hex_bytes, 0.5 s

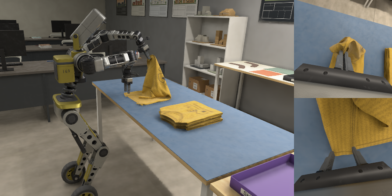R -150 609 1951, 0 100 -1, 47 -1 -88, 55. L 21 337 2014, 47 85 25, 47 0 -88, 4. Base. Camera 646, 1 32 95, 100 -3 0

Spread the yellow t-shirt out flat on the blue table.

8017D190E80080080080A800800800800800800FBC800800800
